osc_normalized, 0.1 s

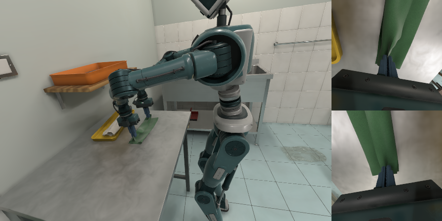R 480 -95 859, -13 1 -99, 99 3 -13, 2. L 476 132 855, -14 -1 -99, -99 -4 14, 2. Base. Camera 55 773 1330, 29 -86 -42, -96 -27 -10

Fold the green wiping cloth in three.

[0.001, 0.001, -0.012, -0.001, 0.005, -0.001, 0.96, 0.004, -0.003, -0.014, 0.000, 0.000, 0.000, 1.00, 0.000, 0.000, 0.000]
